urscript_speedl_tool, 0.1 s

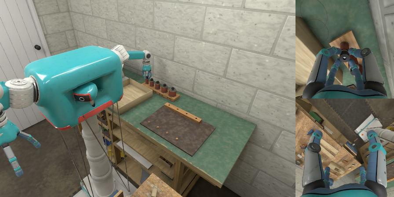R -408 446 336, -5 100 -8, 68 9 73, 126, tips 0 -73 123, 72 0 123, 0 72 123, -72 0 123. L -15 800 1486, 0 100 0, 45 0 90, 29, tips 0 21 123, 20 0 123, 0 -21 124, -22 0 123. Base. Camera 901, -1 58 82, 100 1 0

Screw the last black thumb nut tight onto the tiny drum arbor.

speedl(in_tool([0.000, 0.000, 0.000, 0.00, 0.00, 0.00]), a=5) # right
rq_move(0) # right
set_thumb([0.000, 0.000, 0.000]) # right
set_index([0.000, 0.000, 0.000]) # right
set_middle([0.000, 0.000, 0.000]) # right
set_ring([0.000, 0.000, 0.000]) # right
speedl(in_tool([-0.003, -0.002, -0.003, -0.01, 0.00, -2.02]), a=5) # left
rq_move(193) # left
set_thumb([0.000, 0.000, 0.000]) # left
set_index([0.000, 0.000, 0.000]) # left
set_middle([0.000, 0.000, 0.000]) # left
set_ring([0.000, 0.000, 0.000]) # left
set_base([0.000, 0.000, 0.00])
